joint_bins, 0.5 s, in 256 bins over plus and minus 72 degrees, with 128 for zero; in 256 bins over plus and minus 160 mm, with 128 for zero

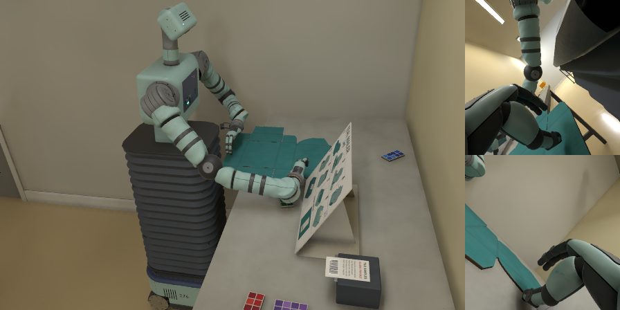R joints 42 23 -11 45 144 -88 -73, 569 -135 34, 19 74 -64, 16 62 76, 43, tips 13 11 105, 17 66 105, 4 67 105. L joints 17 41 -53 127 80 -38 -28, 246 -23 38, 3 -56 -83, -4 83 -56, 40, tips 13 -14 105, 17 -66 106, 4 -68 105. Torso joints 290. Base. Camera 687 -1552 922, -24 84 -49, 97 23 -7

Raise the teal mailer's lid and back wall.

128 128 128 127 128 128 128 126 128 130 128 128 127 128 128 126 128 128 128 128 127 129 129 125 128 128 127 128 128 130 128 128 128 128 128 128 128 128
